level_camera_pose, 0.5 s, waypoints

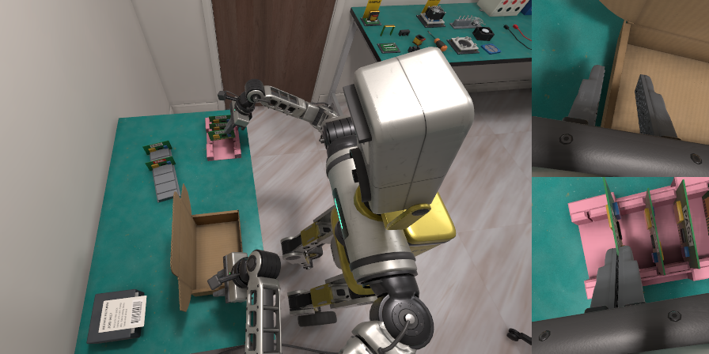R -117 789 678, -50 87 -7, -15 0 99, 0. L -101 773 115, -57 82 -8, -14 0 99, 32. Base. Camera 894, 3 86 51, 100 -4 0
R471697420450587493485500599000 L475693279443582492486500599032 B500500500

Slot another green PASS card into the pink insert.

R471701420451587493485500599000
